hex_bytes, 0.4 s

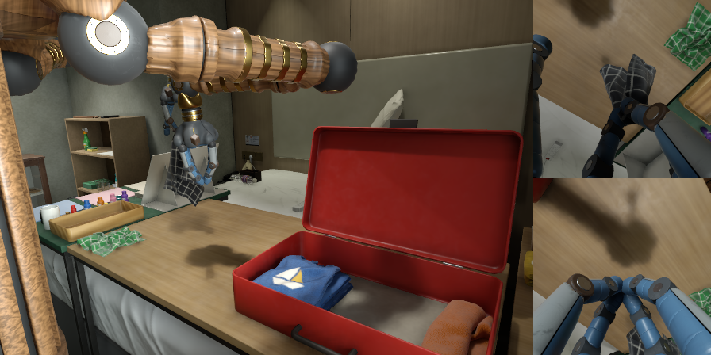R -201 231 1006, 7 99 11, -83 0 56, 6, tips 0 -11 179, 9 2 179, -2 14 179, -11 1 178. L -310 114 1233, 0 100 0, -73 0 -69, 0, tips 0 11 182, 116 0 177, -1 -7 182, -115 0 177. Base. Camera 502, -1 23 97, 100 4 0

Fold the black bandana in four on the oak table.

8047E680C7F57ED7CFFFF8008008008008008008008008008008008007FA81A7FA7FF80283AFFF800800800800800800800800800800800800800800800
